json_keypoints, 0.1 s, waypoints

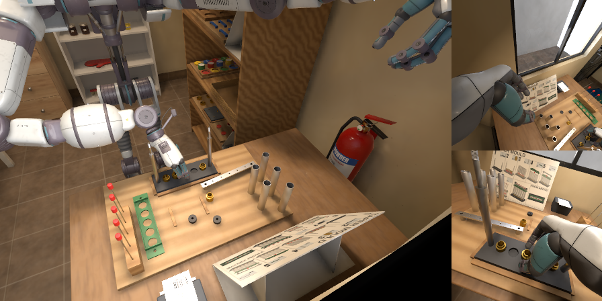R 512 119 57, 2 32 -95, 100 -1 2, 21, tips 22 29 153, 22 86 155, 9 55 93. L 809 542 596, -26 -47 -85, -96 21 18, 42, tips 22 -27 153, 30 -89 155, 6 -89 154. Base. Camera 1145 -17 807, -63 32 -71, 41 91 4
{"right": {"points": [509.5, 80.4, 170.9, 492.0, 119.1, 56.8, 532.8, 118.9, 57.8], "thumb": [22.0, 29.0, 153.1], "index": [22.5, 85.8, 154.7], "middle": [8.9, 54.6, 92.8]}, "left": {"points": [839.3, 597.7, 697.5, 778.6, 548.0, 601.5, 838.5, 535.2, 590.4], "thumb": [21.5, -26.5, 153.3], "index": [29.7, -89.3, 154.7], "middle": [6.0, -89.1, 154.3]}, "base": [0.0, 0.0, 0.000]}

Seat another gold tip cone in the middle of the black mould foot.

{"right": {"points": [509.7, 81.6, 187.9, 486.8, 120.2, 73.5, 539.3, 119.9, 75.0], "thumb": [20.1, 19.1, 154.0], "index": [22.4, 89.6, 154.7], "middle": [8.9, 54.7, 93.1]}, "left": {"points": [839.0, 596.9, 697.8, 779.1, 547.5, 601.2, 838.6, 534.8, 590.6], "thumb": [21.7, -26.3, 153.3], "index": [29.7, -88.8, 154.9], "middle": [6.0, -89.8, 155.0]}, "base": [0.2, 0.3, 0.000]}
